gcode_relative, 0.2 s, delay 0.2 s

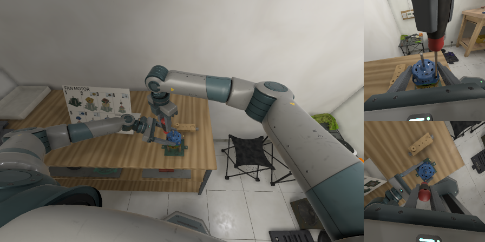R 493 210 1111, 1 0 -100, -47 -88 0, 31. L 531 188 973, 23 -85 -47, -97 -26 0, 83. Base. Head 16 51. Camera 129 25 1644, 61 18 -78, 28 -96 0

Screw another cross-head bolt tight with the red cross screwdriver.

T1 G91 G1 X0.0 Y0.0 Z0.0 A0.0 B0.0 C0.0 S0.1
T2 G91 G1 X0.0 Y0.0 Z0.0 A0.0 B0.0 C0.0 S72.5
